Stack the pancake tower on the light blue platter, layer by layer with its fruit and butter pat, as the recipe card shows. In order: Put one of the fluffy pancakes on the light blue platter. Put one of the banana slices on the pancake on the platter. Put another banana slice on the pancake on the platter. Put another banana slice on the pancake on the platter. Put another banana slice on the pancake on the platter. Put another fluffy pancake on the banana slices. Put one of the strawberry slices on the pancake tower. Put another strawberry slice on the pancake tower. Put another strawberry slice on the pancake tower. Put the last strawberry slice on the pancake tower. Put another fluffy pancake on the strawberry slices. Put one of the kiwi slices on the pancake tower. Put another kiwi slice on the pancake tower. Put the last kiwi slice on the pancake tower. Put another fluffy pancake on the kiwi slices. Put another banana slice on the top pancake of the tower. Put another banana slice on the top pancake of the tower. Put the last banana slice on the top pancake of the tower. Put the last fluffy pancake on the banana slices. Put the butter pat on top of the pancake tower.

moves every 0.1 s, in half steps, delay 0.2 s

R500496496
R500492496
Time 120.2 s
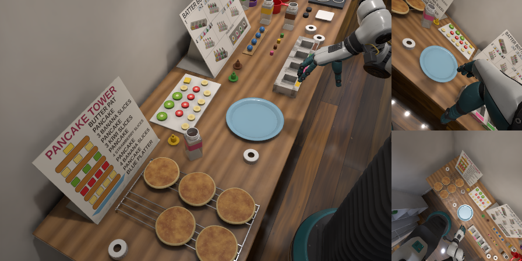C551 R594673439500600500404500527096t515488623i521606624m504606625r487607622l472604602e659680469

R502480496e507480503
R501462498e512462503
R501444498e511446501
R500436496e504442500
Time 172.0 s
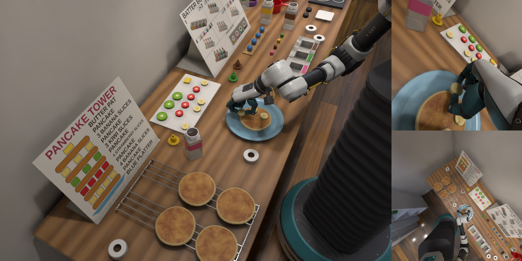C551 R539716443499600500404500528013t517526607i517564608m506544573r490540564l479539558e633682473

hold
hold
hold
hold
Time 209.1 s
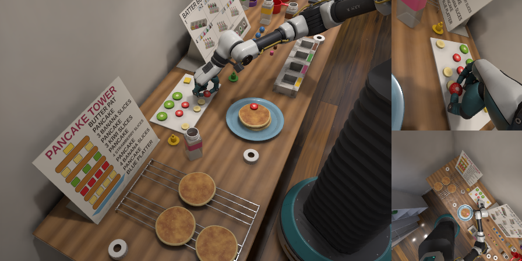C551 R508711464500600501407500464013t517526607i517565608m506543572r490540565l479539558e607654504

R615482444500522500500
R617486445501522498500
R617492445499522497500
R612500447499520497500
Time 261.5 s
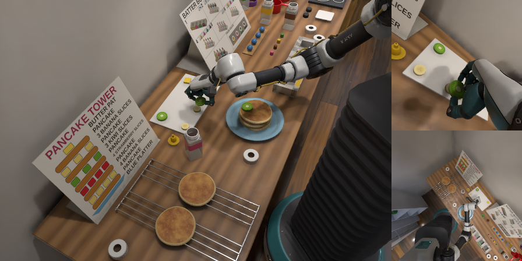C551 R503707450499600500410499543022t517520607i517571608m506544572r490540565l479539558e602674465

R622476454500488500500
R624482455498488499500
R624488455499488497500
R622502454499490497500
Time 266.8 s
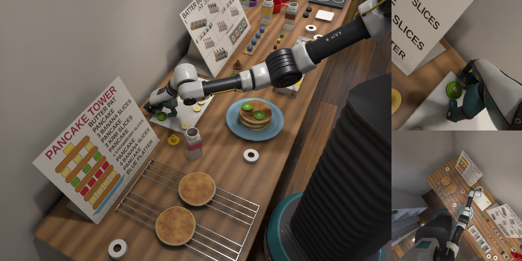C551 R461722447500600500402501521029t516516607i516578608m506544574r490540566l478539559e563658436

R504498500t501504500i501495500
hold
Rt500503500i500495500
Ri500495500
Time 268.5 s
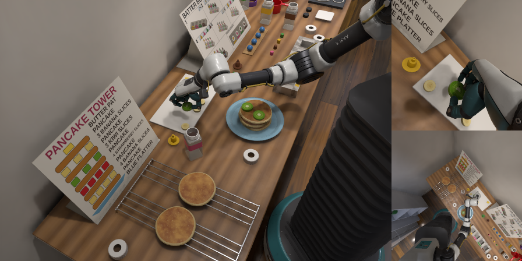C551 R490707446499600500403499524022t517520607i517571608m506544572r490540565l479539558e594673460

R625484489499504497500
R621492489
R607496489499504497500
R582498491
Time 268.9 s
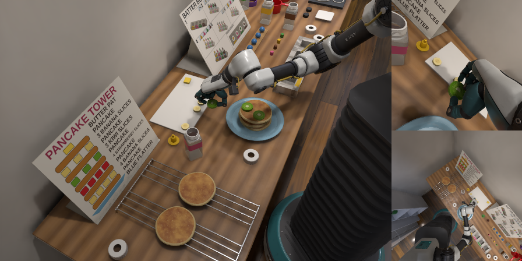C551 R514703444499600500403499526022t517520607i517571608m506544572r490541564l479539558e612672473

R547496494500502500500
R518498495
hold
hold
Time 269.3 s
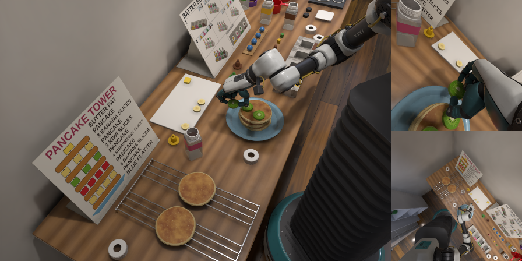C551 R528703443499600500404499527022t517520607i517571608m506544572r490541564l479539558e620671477

hold
hold
hold
R497498496
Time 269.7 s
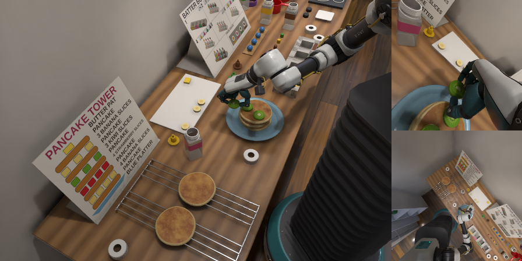C551 R528703443499600500404499527022t517520607i517571608m506544572r490541564l479539558e620671476

hold
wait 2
B500502498
B500509487
B501520470
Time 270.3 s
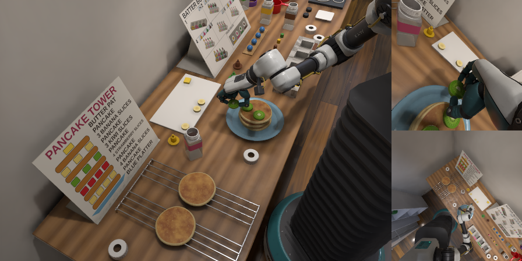C551 R527703443499600500404499527022t517520607i517571608m506544572r490541564l479539558e620671476

B501532452
B502540441
B502544436
B502543438
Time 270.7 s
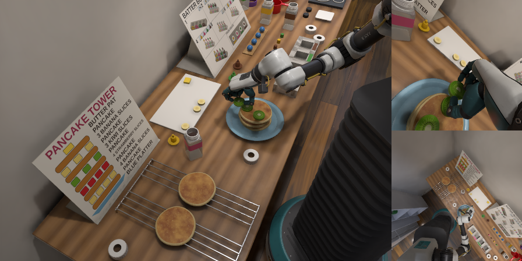C551 R536704446500600500407500536022t517520607i517571608m506544572r490541564l479539558e635672466

B502536448
R495504506 B501525463
B501511482
hold
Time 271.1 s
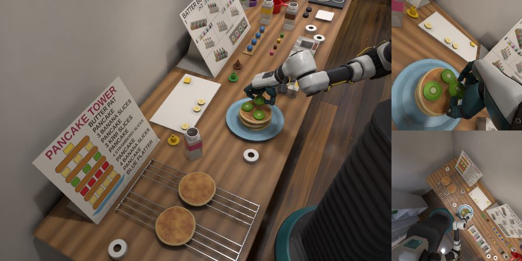C551 R553703446499600500414499551022t517520607i517571608m506544572r490541564l479539558e652671455

hold
hold
hold
hold
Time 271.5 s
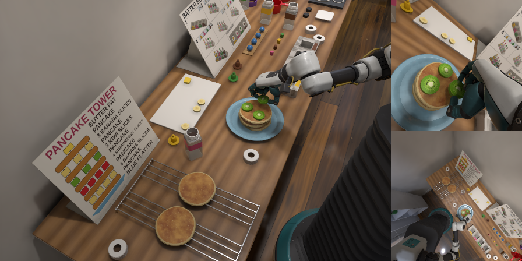C551 R554704449499600500415500553022t517520607i517571608m506544572r490541564l479539558e653671455

hold
hold
hold
hold
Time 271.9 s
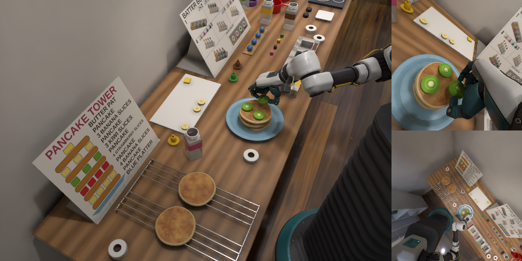C551 R554703447499600500415499553022t517520607i517571608m506544572r490541564l479539558e653671454

hold
hold
R497514496
R497530496501502498500
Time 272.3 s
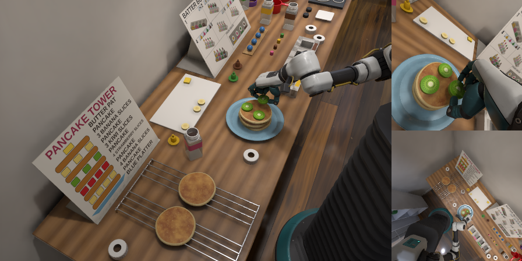C551 R554703448499600500415500553022t517520607i517571608m506544572r490541564l479539558e653671454

R497538496
R499530497
R499516497
hold
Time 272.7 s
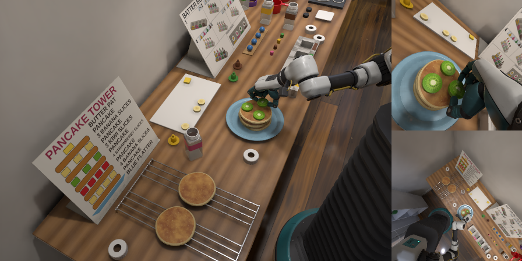C551 R554709448500600500415500553022t517520607i517571608m506544572r490541564l479539558e653674449

hold
hold
R499498497i500499500
Rt500498500i500502499m500500501r500500501
Rt499496500i499506499m500500502r500500502l500500501
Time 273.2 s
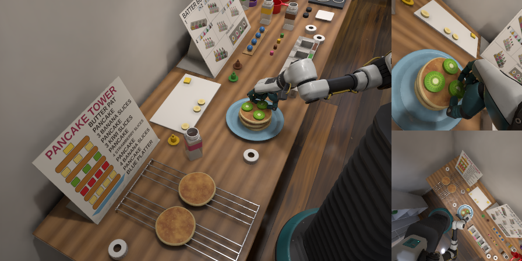C551 R554710448500600500415500553022t517520607i517571608m506544572r490541564l479539558e653675448

Rt499496500i499506499
Rt499497500i499505500
Ri500502500
R498486499
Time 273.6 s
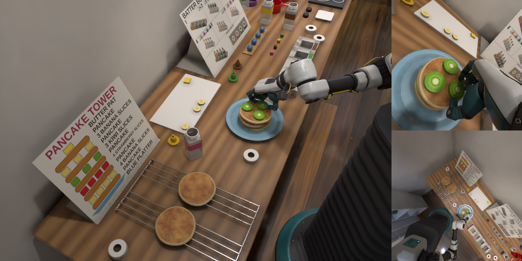C551 R554710448500600500415500553029t516517607i516577607m506544574r490541566l479539559e653675448

R498462499
R499442497
R499430497
R499444497
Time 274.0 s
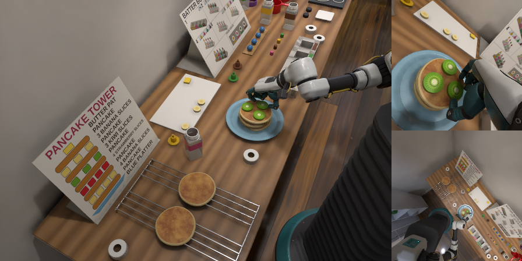C551 R554706448500600500415500553030t516516607i516578607m506544574r490541566l479539559e652672452

R499466497
hold
hold
hold
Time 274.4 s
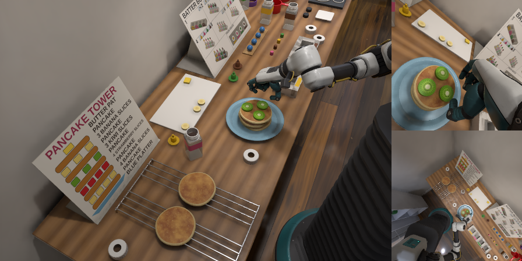C551 R554698448500600500415500553030t516516607i516578607m506544574r490541566l479539559e650669457

Rt500499501i500501502m500500501
Rt502496508i500507510m499501512
Rt503487515i502517516m499510532
Rt499478515i504524513m499539546
Rt498478508i506518506m501559537
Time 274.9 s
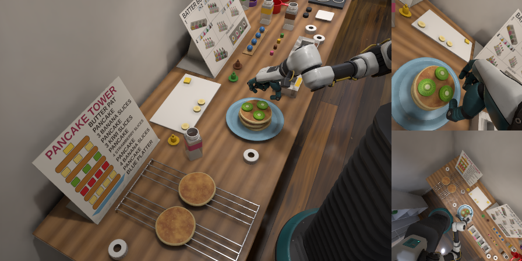C551 R554698448500600500415500553035t517513612i516583615m506543582r490541566l479539559e650669457

Rt499486502i503508501m501544518
Rt499494499i504502500m501525502
Rm501511499
hold
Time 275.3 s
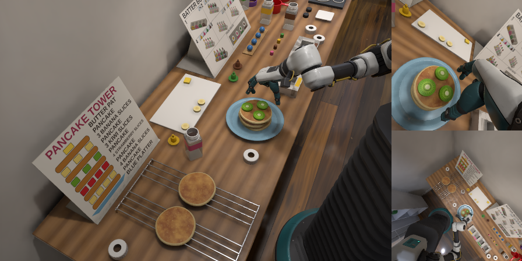C551 R554698448500600500415500553095t516490624i521605624m506596626r490541566l479539559e650669457

R493494488501494503500t500511501i501488501m500489500
R480486468503484508500t500511501i500488501m500488500
R466482451504474511500t500514501i500488500m500489500
R457484437507466514500t500512500i500489500m500488500
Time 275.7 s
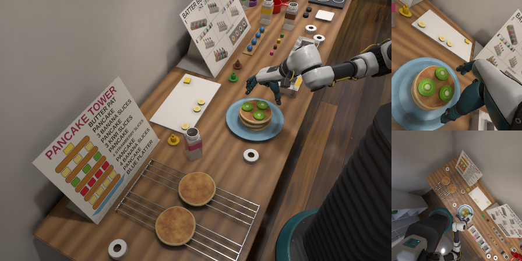C551 R553698447499600500414499551089t515494624i524598626m506598626r490541566l479539559e650671455

R454492434507464514500t500512500i500488500m500488500
R453498431506462516500t500511500i500488500m500488500
R454500434504462515500t500505500i500498500m500499500
R456500435503462517500t501516498i500494499m500494498r500500498l500500498
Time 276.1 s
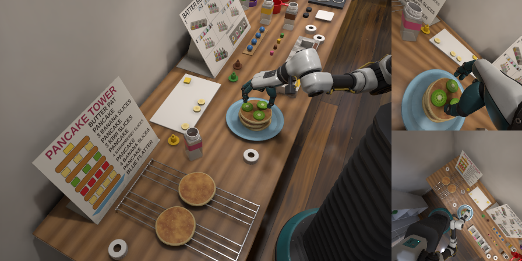C551 R545695436490599503406490532059t515509625i524583626m506584626r490541566l479539559e646680438

R455502436503464517500t500500499i500498500m500498500r500499500l500500501
R456504435501464516500t500511498i499491499m500490498r500500499l500500499
R454504434500462518500t499495501i500501501m500500501r500500501l500500501
R455504436499462517500i500502500
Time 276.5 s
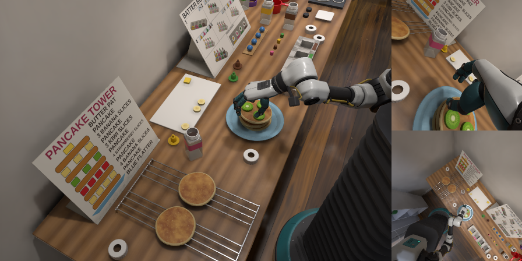C551 R536696424479598501402479508044t516519624i524578625m506578625r490540565l479539559e643684426

R455506436499462517500
R455506436497464516500
R455508436496464518500
R455508436494464517500
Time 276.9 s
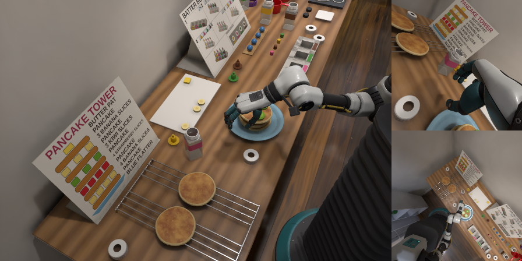C551 R529697413471596496405470487047t515516625i523578625m506578625r490540566l478539559e640685422

R455508436492462516500
R454506438493462514500
R454508438493462514500
R454508438491462514500
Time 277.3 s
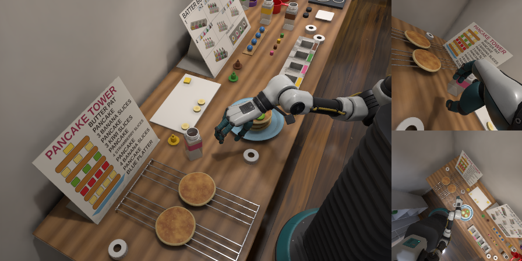C551 R520699400463592485415460466048t515516625i523578625m506578625r490540566l478539560e634685418

R454510438489462513500
R453514440489462513500
R458522444489466513500
R466532455491472509500
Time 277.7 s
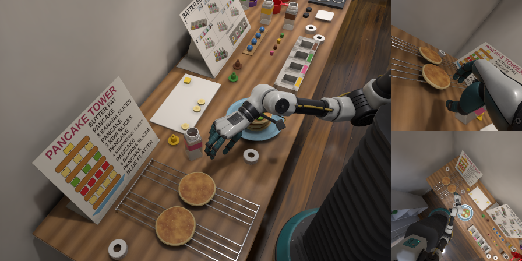C551 R510701387460586469432449447048t515516625i523578625m506578625r490540566l478539560e621682417

R478530467493480505500
hold
hold
hold
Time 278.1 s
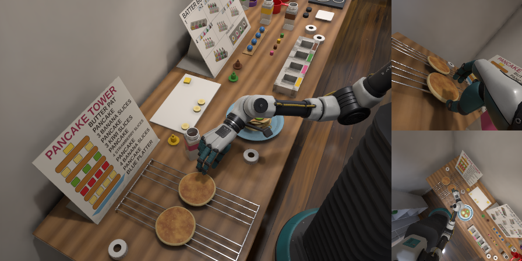C551 R503707378462582458444443439048t515516625i523578625m506578625r490540566l478539560e613679416

R503498499
hold
R499506497
R499520493
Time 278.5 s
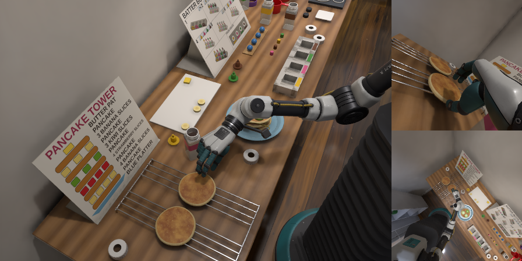C551 R503707378462582457445443439048t515516625i523578625m506578625r490540566l478539560e613679416

R496532489499500502500
R494538488
R493532488
R491522487
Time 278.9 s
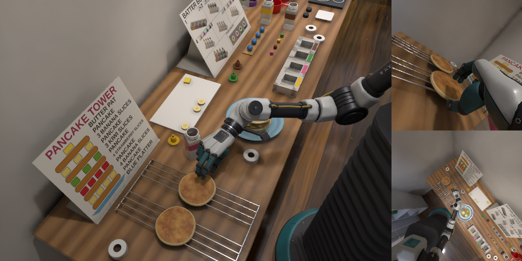C551 R503711377462582457445442440048t515516625i523578625m506578625r490540566l478539560e611679415

R490512484
R488504483
R488498483
hold
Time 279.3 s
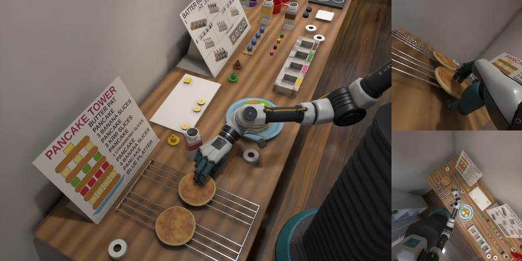C551 R500716375461582457445442440048t515516625i523578625m506578625r490540566l478539560e609678413

hold
hold
hold
hold
R504496500
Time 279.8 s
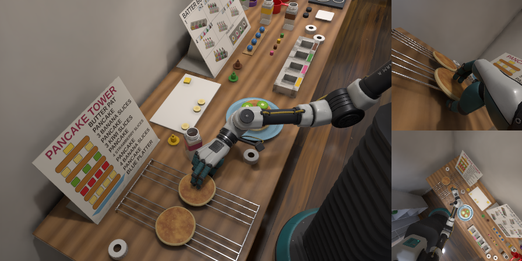C551 R499716373461582457445442440048t515516625i523578625m506578625r490540566l478539560e608677412

hold
R504496500
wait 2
R503496499503500499500t500506500i500495500m500495500
R503494499
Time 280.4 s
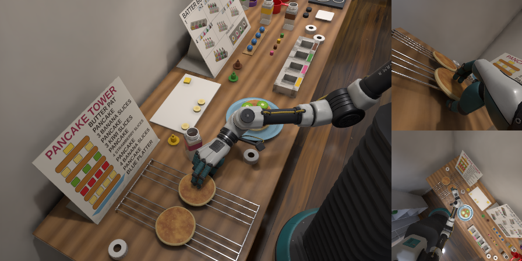C551 R499716374461582457445442440048t515516625i523578625m506578625r490540566l478539560e608677412

R503492499m500495500
R504492500t500505500i500496500m500495500
R504492500t500505500i500496500m500495500
R505492503i500496500m500495500
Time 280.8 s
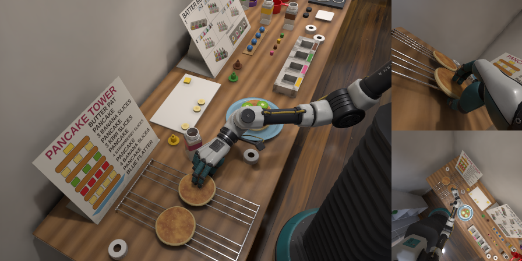C551 R500716374462582458445443439037t515521625i523574625m506573625r490540566l478539560e608677412

R504492502t500505500i500496500m500495500
R504492502t500505500i500496500m500495500
R504492500t500505500i500496500m500495500
R506492501t500505500i500496500m500495500
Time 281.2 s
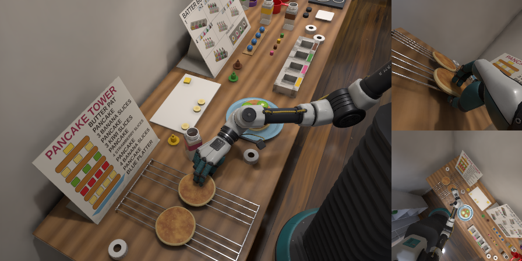C551 R500715374462582458445443439028t515525625i523569625m506567625r490540566l478539560e609678412

Rt500505500i500496500m500494500
R504492502t500506500i500496500m500494500
R504492502t500506499i500496500m500494499
Rt500506499i500496500m500494499
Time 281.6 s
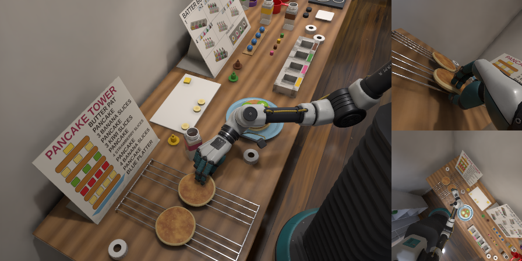C551 R501714375462582458445443439015t515532625i523563625m506560626r490540566l478539560e609678413

R504496500t500506499i500495500m500494499
Rt500505500i500495500m500494500
R503496499t500505500i500495500m500494500
R501492498t500506500i500494500m500493499
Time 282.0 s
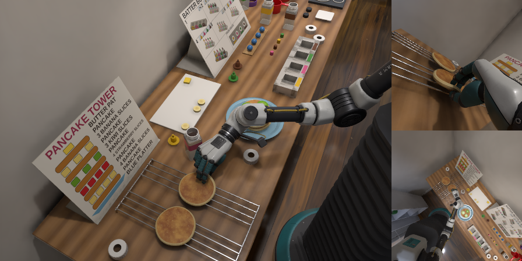C551 R501714375462582458445443439006t515536625i524559626m507555626r490540566l478539560e610678413

R500478496t500508499i500493499m499492498
R497460492t500504499i500492499m499493498
R493438488i499492498m499496497
R486422482t500507498i499495499m500495497
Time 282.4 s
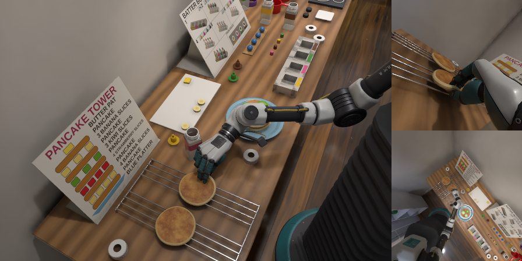C551 R501713375462582458445443439002t515537626i524555626m507553628r490540566l478539560e610678413

R479414474t501509498i499498499m500495498r500500499l500500499
R475414468t501509498
R478410472
R488406483500502500500m499494497r500500499l501500499
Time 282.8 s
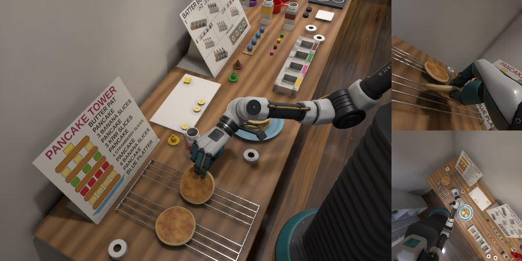C551 R498698372462582458445443439000t514536626i524551626m507552627r490540565l478539559e606676409

R511410510500510500500t501509498
R533416533500518500500
R556430558500530500500
R567442572500536500500
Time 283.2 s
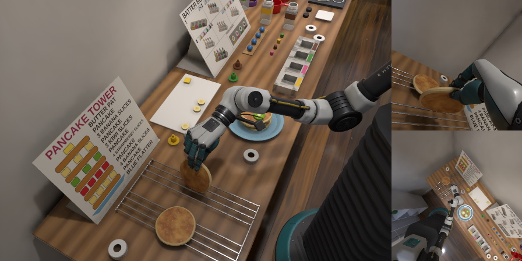C551 R496682371460582459442443441000t514536626i524550625m507551627r490540564l479539558e606676407

R575454580500542500500
R576460583500544500500
R577472581500544500500
R576480583502542501500
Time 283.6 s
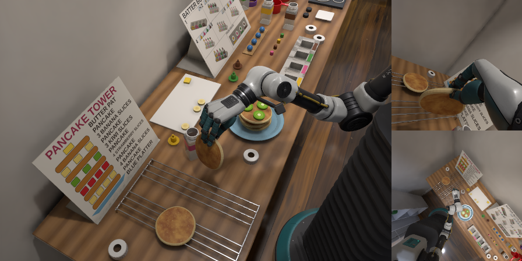C551 R508671385452582470430443457000t514536626i524549625m507551627r490540564l479539558e620682412

R576488583502542501500
R573492584502544501500
R574498582500544500500
R574500582501544498500
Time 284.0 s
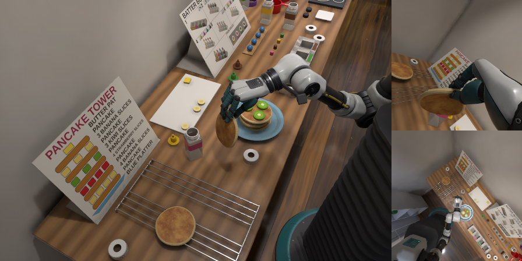C551 R522668402445582484421443478000t514536626i524549625m507551627r490540564l479539558e636685419

R574502582503544499500
R571504583503544499500
R571510583503544499500
R568512581501542498500
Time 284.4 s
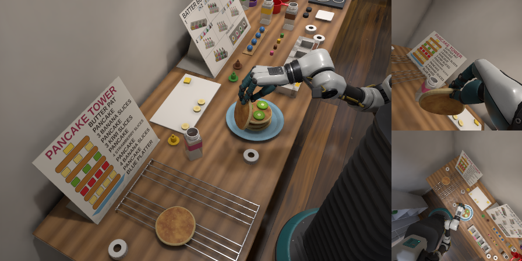C551 R536668419443582500418443501000t514536626i524549625m507551627r490540564l479539558e652683429

R562512574501540498500
R554512563503534499500
R539512548503526499500
R527512533503518499500
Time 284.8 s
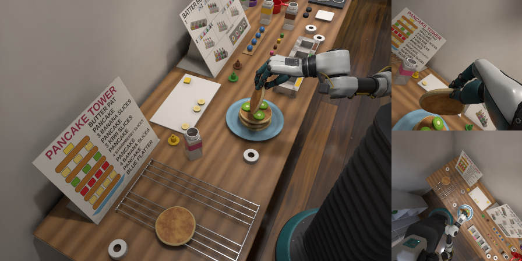C551 R547669433445582513420443520000t514536626i524549625m507551627r490540564l479539558e663676442

R512508517
R505504504501506498500
hold
R498498495500502500500
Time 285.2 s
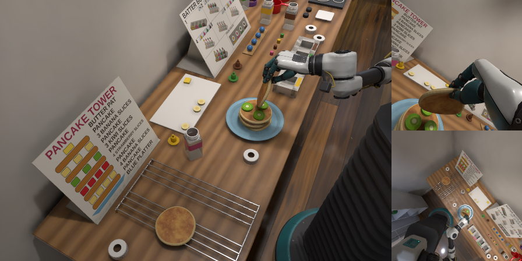C551 R553671441447582521424443530000t514536626i524549625m507551627r490540564l479539558e669668453

R497498496
hold
hold
hold
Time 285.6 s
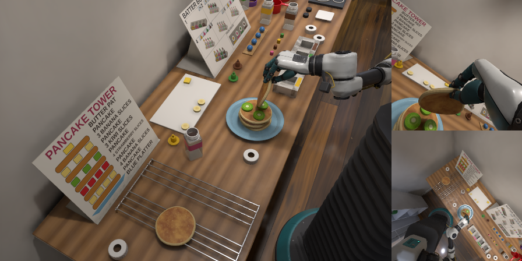C551 R554672441447582522424443531000t514536626i524549625m507551627r490540564l479539558e669668452

R498498495
hold
hold
hold
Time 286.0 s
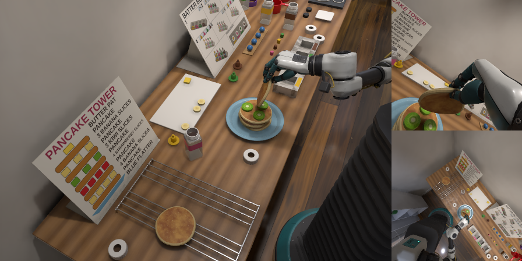C551 R554672441447582522424443531000t514536626i524549625m507551627r490540564l479539558e669669452

hold
hold
R479500503
R460504510
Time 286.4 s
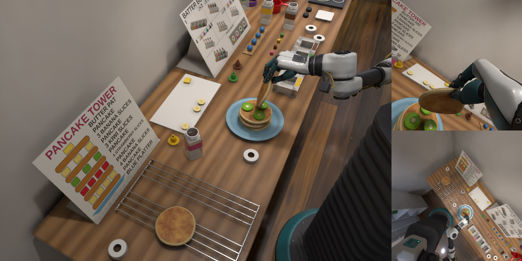C551 R554672441447582522424443531000t514536626i524549625m507551627r490540564l479539558e669669452

R444506515
R440508518
R440512518
R447518514
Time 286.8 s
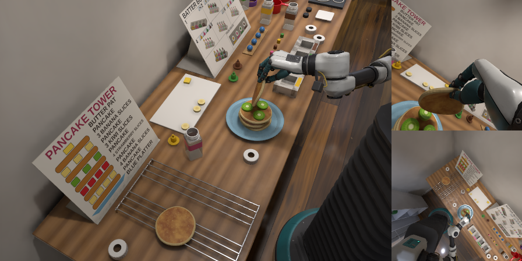C551 R546673444447582522424443531000t514536626i524549625m507551627r490540564l479539558e661670453

R468534507
R492546498
R519548489
R535544481
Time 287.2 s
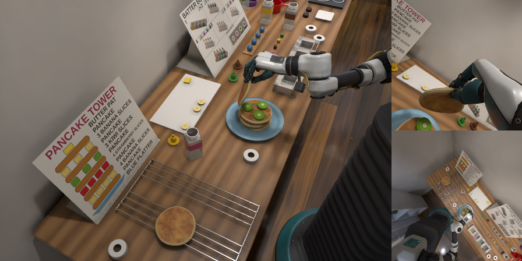C551 R538678446448582522424443531000t514536626i524549625m507551627r490540564l479539558e657673450

R546540478
R546538478
R543540479
R541542480
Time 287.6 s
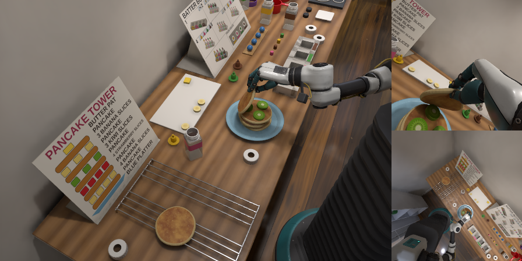C551 R545687444447582522424443531000t514536626i524549625m507551627r490540564l479539558e666674444

R538546481500498500500
R535548481
R530544483
R525540485500500500500
